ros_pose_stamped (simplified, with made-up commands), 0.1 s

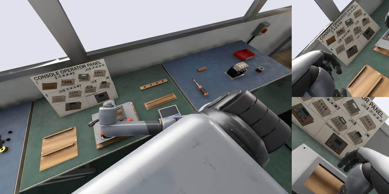R 458 -7 104, 2 -2 -100, 98 -17 2, 68, tips 17 5 124, 27 89 125, 6 90 125, -16 89 121. L 420 393 291, 0 0 -100, -91 42 0, 19, tips 18 -21 108, 26 -70 109, 6 -44 75, -13 -40 67. Base. Head -33 57. Camera 109 -37 715, 45 -29 -84, -54 -84 0
right_pose: {position: {x: 0.4579, y: -0.0066, z: 0.1036}, orientation: {x: 0.766, y: 0.642, z: 0.000, w: 0.013}}
right_gripper: {position: 0.0680}
right_thumb: {thumb_x: 0.0172, thumb_y: 0.0047, thumb_z: 0.1239}
right_index: {index_x: 0.0274, index_y: 0.0887, index_z: 0.1246}
right_middle: {middle_x: 0.0056, middle_y: 0.0896, middle_z: 0.1250}
right_ring: {ring_x: -0.0164, ring_y: 0.0893, ring_z: 0.1210}
left_pose: {position: {x: 0.4201, y: 0.3933, z: 0.2907}, orientation: {x: 0.541, y: -0.841, z: 0.000, w: 0.000}}
left_gripper: {position: 0.0190}
left_thumb: {thumb_x: 0.0178, thumb_y: -0.0215, thumb_z: 0.1081}
left_index: {index_x: 0.0261, index_y: -0.0704, index_z: 0.1087}
left_middle: {middle_x: 0.0056, middle_y: -0.0436, middle_z: 0.0746}
left_ring: {ring_x: -0.0131, ring_y: -0.0404, ring_z: 0.0666}
base: {forward: 0.0000, left: 0.0000, turn_left: 0.000}
head: {pan: -0.570, tilt: 1.000}

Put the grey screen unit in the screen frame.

right_pose: {position: {x: 0.4542, y: -0.0123, z: 0.1095}, orientation: {x: 0.766, y: 0.642, z: 0.000, w: 0.014}}
right_gripper: {position: 0.0729}
right_thumb: {thumb_x: 0.0172, thumb_y: 0.0007, thumb_z: 0.1239}
right_index: {index_x: 0.0274, index_y: 0.0917, index_z: 0.1246}
right_middle: {middle_x: 0.0056, middle_y: 0.0926, middle_z: 0.1250}
right_ring: {ring_x: -0.0164, ring_y: 0.0923, ring_z: 0.1210}
left_pose: {position: {x: 0.4196, y: 0.3931, z: 0.2906}, orientation: {x: 0.541, y: -0.841, z: 0.000, w: 0.000}}
left_gripper: {position: 0.0195}
left_thumb: {thumb_x: 0.0183, thumb_y: -0.0216, thumb_z: 0.1081}
left_index: {index_x: 0.0262, index_y: -0.0703, index_z: 0.1087}
left_middle: {middle_x: 0.0056, middle_y: -0.0440, middle_z: 0.0743}
left_ring: {ring_x: -0.0132, ring_y: -0.0404, ring_z: 0.0667}
head: {pan: -0.569, tilt: 1.000}
